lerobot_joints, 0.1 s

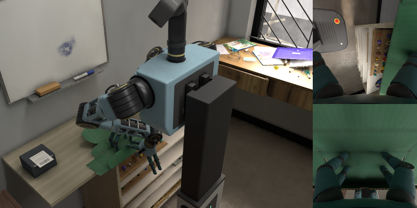R joints 74 5 -123 81 -103 54 -5, 378 4 867, 0 0 -100, -1 -100 0, 75, tips 19 -45 131, 19 46 131, -19 45 131, -19 -45 131. L joints 58 3 -132 105 -154 78 131, 227 3 844, 35 0 -94, 94 -1 35, 112, tips 19 96 111, 19 -95 113, -19 -94 113, -19 98 109. Torso joints 872. Base. Camera -519 763 1865, 55 -63 -55, -76 -65 0
{"right_j1.pos": 73.8, "right_j2.pos": 4.9, "right_j3.pos": -123.2, "right_j4.pos": 80.8, "right_j5.pos": -103.4, "right_j6.pos": 54.4, "right_j7.pos": -4.6, "right_grip.pos": 67, "right_thumb_x.pos": 18.7, "right_thumb_y.pos": -45.2, "right_thumb_z.pos": 131.1, "right_index_x.pos": 18.6, "right_index_y.pos": 45.6, "right_index_z.pos": 131.3, "right_middle_x.pos": -18.6, "right_middle_y.pos": 45.3, "right_middle_z.pos": 131.2, "right_ring_x.pos": -18.6, "right_ring_y.pos": -45.1, "right_ring_z.pos": 131.2, "left_j1.pos": 57.8, "left_j2.pos": 3.1, "left_j3.pos": -131.8, "left_j4.pos": 105.4, "left_j5.pos": -154.2, "left_j6.pos": 77.7, "left_j7.pos": 131.2, "left_grip.pos": 100, "left_thumb_x.pos": 18.6, "left_thumb_y.pos": 96.3, "left_thumb_z.pos": 111.1, "left_index_x.pos": 18.6, "left_index_y.pos": -94.7, "left_index_z.pos": 112.7, "left_middle_x.pos": -18.6, "left_middle_y.pos": -94.5, "left_middle_z.pos": 113.0, "left_ring_x.pos": -18.6, "left_ring_y.pos": 98.0, "left_ring_z.pos": 109.2, "t1.pos": 872.3, "forward.pos": 0.0, "left.pos": 0.0, "turn_left.pos": 0.0}

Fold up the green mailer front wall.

{"right_j1.pos": 72.3, "right_j2.pos": 4.4, "right_j3.pos": -123.7, "right_j4.pos": 78.9, "right_j5.pos": -103.7, "right_j6.pos": 53.3, "right_j7.pos": -5.2, "right_grip.pos": 67, "right_thumb_x.pos": 18.7, "right_thumb_y.pos": -46.8, "right_thumb_z.pos": 131.3, "right_index_x.pos": 18.6, "right_index_y.pos": 43.9, "right_index_z.pos": 131.9, "right_middle_x.pos": -18.6, "right_middle_y.pos": 44.7, "right_middle_z.pos": 132.3, "right_ring_x.pos": -18.6, "right_ring_y.pos": -46.8, "right_ring_z.pos": 131.6, "left_j1.pos": 58.4, "left_j2.pos": 3.8, "left_j3.pos": -131.2, "left_j4.pos": 102.9, "left_j5.pos": -153.4, "left_j6.pos": 74.8, "left_j7.pos": 129.2, "left_grip.pos": 100, "left_thumb_x.pos": 18.6, "left_thumb_y.pos": 98.8, "left_thumb_z.pos": 108.5, "left_index_x.pos": 18.6, "left_index_y.pos": -94.0, "left_index_z.pos": 112.4, "left_middle_x.pos": -18.6, "left_middle_y.pos": -94.3, "left_middle_z.pos": 113.4, "left_ring_x.pos": -18.6, "left_ring_y.pos": 100.8, "left_ring_z.pos": 105.6, "t1.pos": 871.0, "forward.pos": 0.2, "left.pos": 0.0, "turn_left.pos": 0.0}
